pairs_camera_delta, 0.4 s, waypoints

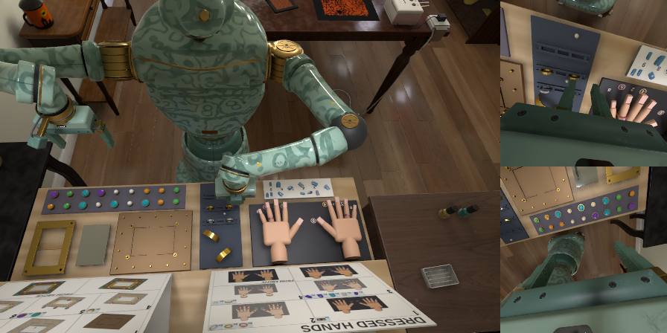R -422 -60 730, -5 47 88, -100 2 -7, 110. L -45 105 884, -5 47 88, 100 -4 7, 29. Base. Camera 1682, 5 -47 -88

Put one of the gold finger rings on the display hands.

R: position x=+0 y=+0 z=+0 rotation rx=+0.0 ry=+0.0 rz=+0.0 | L: position x=-22 y=+7 z=+15 rotation rx=-0.4 ry=-0.1 rz=+1.1 | base forward=+0 left=+0 turn_left=+0.0
